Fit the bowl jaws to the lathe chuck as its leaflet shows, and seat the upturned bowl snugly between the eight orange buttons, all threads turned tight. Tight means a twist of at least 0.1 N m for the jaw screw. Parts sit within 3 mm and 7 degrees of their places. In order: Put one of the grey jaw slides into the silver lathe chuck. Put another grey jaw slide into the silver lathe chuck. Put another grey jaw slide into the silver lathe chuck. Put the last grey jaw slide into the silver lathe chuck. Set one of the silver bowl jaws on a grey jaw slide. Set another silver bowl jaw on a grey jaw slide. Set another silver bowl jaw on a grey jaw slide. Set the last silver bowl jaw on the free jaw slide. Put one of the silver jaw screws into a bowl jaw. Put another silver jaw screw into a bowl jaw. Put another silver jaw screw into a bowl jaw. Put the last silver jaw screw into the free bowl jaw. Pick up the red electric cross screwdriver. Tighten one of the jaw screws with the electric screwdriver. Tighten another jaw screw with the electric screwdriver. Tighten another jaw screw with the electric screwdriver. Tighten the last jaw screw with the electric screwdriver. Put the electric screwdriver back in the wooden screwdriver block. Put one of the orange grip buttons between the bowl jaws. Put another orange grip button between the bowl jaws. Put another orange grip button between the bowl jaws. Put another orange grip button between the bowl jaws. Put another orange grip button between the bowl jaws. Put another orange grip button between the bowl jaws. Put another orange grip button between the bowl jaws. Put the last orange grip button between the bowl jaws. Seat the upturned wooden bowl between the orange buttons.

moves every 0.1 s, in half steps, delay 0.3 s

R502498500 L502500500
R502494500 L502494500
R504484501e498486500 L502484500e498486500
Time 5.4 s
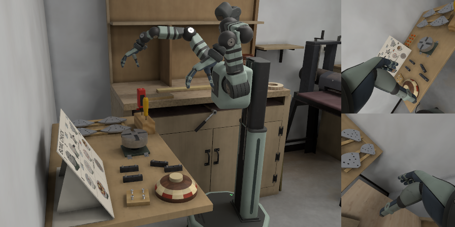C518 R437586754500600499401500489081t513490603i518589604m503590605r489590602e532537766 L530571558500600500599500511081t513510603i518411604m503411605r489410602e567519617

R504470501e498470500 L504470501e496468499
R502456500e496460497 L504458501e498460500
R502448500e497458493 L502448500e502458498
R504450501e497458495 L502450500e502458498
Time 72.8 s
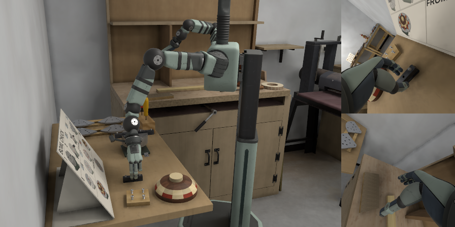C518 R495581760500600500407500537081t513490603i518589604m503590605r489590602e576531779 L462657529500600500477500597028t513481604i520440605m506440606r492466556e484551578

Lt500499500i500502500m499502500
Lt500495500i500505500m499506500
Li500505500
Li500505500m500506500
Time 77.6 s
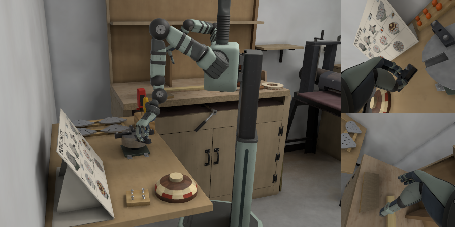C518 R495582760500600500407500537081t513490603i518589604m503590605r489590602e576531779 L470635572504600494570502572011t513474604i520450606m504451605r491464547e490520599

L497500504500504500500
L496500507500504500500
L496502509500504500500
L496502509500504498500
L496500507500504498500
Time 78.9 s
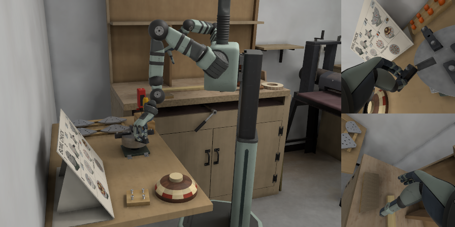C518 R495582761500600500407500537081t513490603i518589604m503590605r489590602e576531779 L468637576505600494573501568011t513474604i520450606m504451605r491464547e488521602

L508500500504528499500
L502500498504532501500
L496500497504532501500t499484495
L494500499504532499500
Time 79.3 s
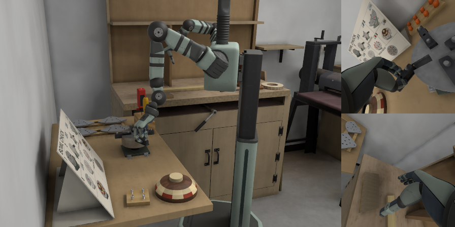C518 R495582761500600500407500537081t513490603i518589604m503590605r489590602e576531779 L468638576503600495578501563011t513474604i520450606m504451605r491464547e488522599

L492500500504530501500
L491498502504526501500
L491498502504522501500
L493498505504516501500
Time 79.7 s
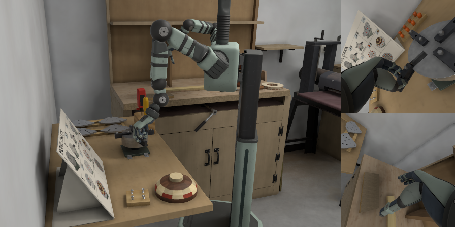C518 R495581760500600500407500537081t513490603i518589604m503590605r489590602e576531779 L467639576502600496591500542011t514474604i520449606m504451605r491464547e492521586

L496498507
L496498509
L496498511
L498496510
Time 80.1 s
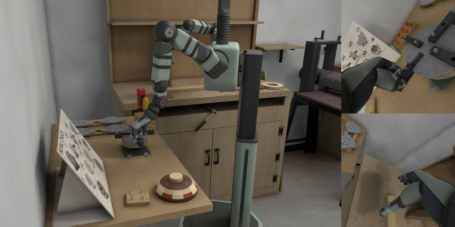C518 R495581760500600500407500537081t513490603i518589604m503590605r489590602e576531779 L465638576501600499596500527011t513474604i520450606m504451605r491464547e496521577

L500498508
L501498504
hold
hold
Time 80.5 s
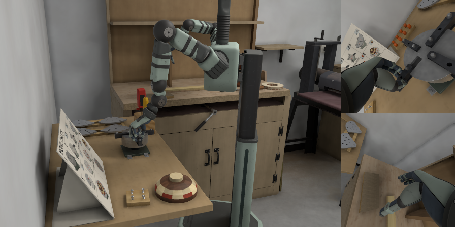C518 R495582760500600500407500537081t513490603i518589604m503590605r489590602e576531779 L463638579501600499597500526011t513474604i519450606m504451605r491464547e495521579

L502500500t499488497i499505498m500506498
Lt500497499i500502499m500502499
Lt500501500i500499500m500499500
hold
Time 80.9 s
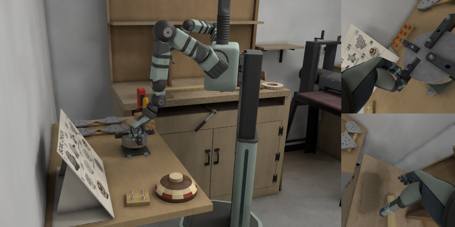C518 R495581760500600500407500537081t513490603i518589604m503590605r489590602e576531779 L463638579501600499597500526011t513474604i520450606m504451605r491464547e495521580

Li500499500m500499500
Lt500501500i500499500
L502498498t500503500i500496500m500497500
Lt500507500i500491500m500491500r500501503
Lt500506500i500493500m501492500r500501504
Lt500503500r500500505
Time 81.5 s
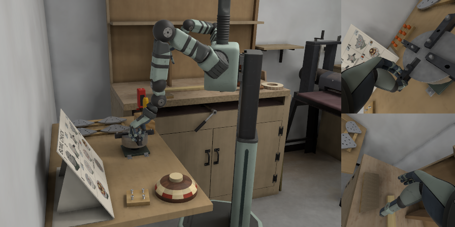C518 R495581760500600500407500537081t513490603i518589604m503590605r489590602e576531779 L463638580501600499597500526016t512477605i520448606m504449606r491464547e494521580

Lr501501505
Lt500499500
L503500496r500501503
L506500489
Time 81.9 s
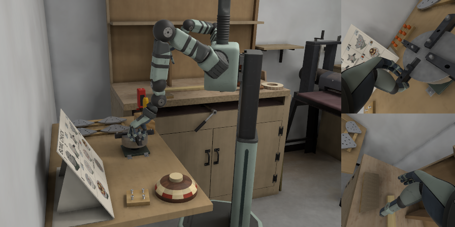C518 R495582760500600500407500537081t513490603i518589604m503590605r489590602e576531779 L463638579501600499597500526029t512482605i520441606m505441606r491465551e494521580

L510500480502498500500
L515502466502496500500r500500501
L515502456500494500500
L509502457500494500500
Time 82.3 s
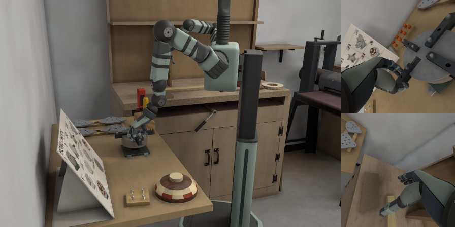C518 R495582761500600500407500537081t513490603i518589604m503590605r489590602e576531779 L464638578501600499597500526028t512481605i520440606m505441606r491466555e495521579

L499502465502496500500
L486500481
L476498495
L482498510
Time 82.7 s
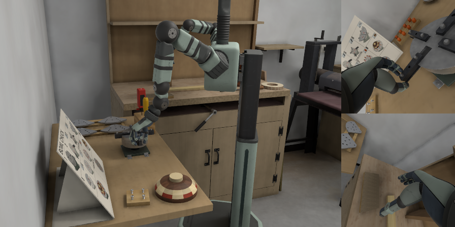C518 R495581760500600500407500537081t513490603i518589604m503590605r489590602e576531779 L466639570501600500595499530028t512481605i520440606m505441606r491466556e498521573

L491498523
L495498524t501500500
L496500522t502500500
L497500516
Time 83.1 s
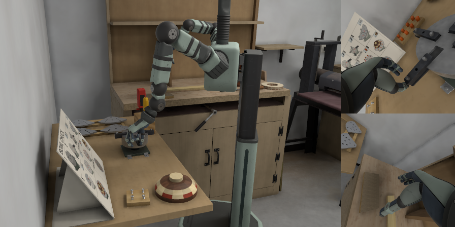C518 R495581760500600500407500537081t513490603i518589604m503590605r489590602e576531779 L462639569501600501595499530028t511481604i520440606m505441606r491466556e497522573

L498500508
L502498500
L503498496
L506500491t502499500
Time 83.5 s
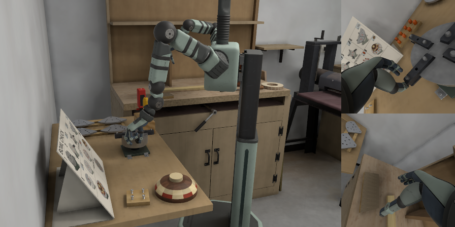C518 R495582760500600500407500537081t513490603i518589604m503590605r489590602e576531779 L460639573501600501595499530028t512481604i520440606m505441606r491466556e495522577

L507500485
Lt500499500
Lt499500500
hold
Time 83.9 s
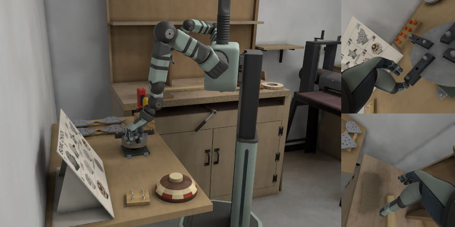C518 R495581760500600500407500537081t513490603i518589604m503590605r489590602e576531779 L461639573501600501595499530028t513481604i520440606m505441606r491466556e496522576

hold
hold
L502488498
L502474498
L502458498e523464507
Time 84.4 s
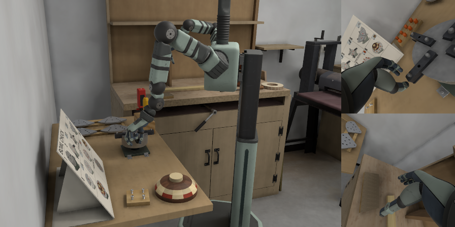C518 R495581760500600500407500537081t513490603i518589604m503590605r489590602e576531779 L461639571501600501595499530028t513481604i520440606m505441606r491466556e496522575

L502448498e531456510
L502454500e526462512
L502470498e516476510
L502486500e507490506
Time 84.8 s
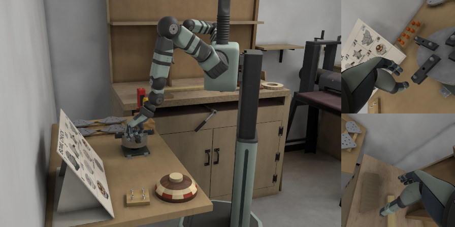C518 R495581760500600500407500537081t513490603i518589604m503590605r489590602e576531779 L461632571501600501595499530028t513481604i520440606m505441606r491466556e499517576

Le502498502
hold
hold
L502498498 B500500499
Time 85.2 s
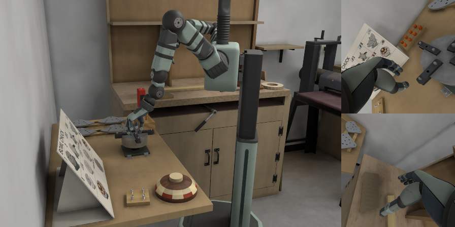C518 R495582760500600500407500537081t513490603i518589604m503590605r489590602e576531779 L461627571501600500595499530028t513481604i520440606m505441606r491466556e504511578

B502500492
B506500480
B511501466
B515501452
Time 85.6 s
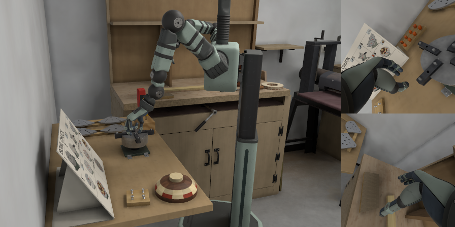C518 R496581761500600500407500537081t513490603i518589604m503590605r489590602e577531779 L460627572501600501596499529028t513481604i520440606m505441606r491466556e503511578

B518500443
B520500435
B521500431
L506496499500498502500 B522500428
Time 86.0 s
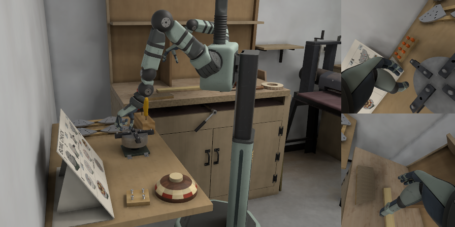C518 R503581771500600501412500548081t513490603i518589604m503590605r489590602e584531780 L446627587501600501598499518028t513481604i520440606m505441606r491466556e492511586

B521501431
B520501436
L500500498 B517500445
B514500454
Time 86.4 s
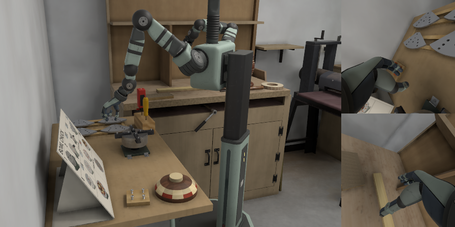C518 R520581787500600500424500565081t513490603i518589604m503590605r489590602e601531778 L426627620500600500600500498028t513481604i520440606m505441606r491466556e471511609

B510500467
B506500481
hold
hold
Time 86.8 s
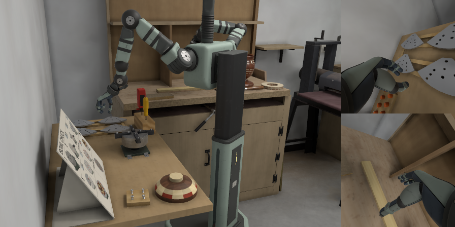C518 R535582797500600500436500577081t513490603i518589604m503590605r489590602e615531774 L415627647500600500598500482028t513481604i520440606m505441606r491466556e456511630

hold
hold
hold
hold
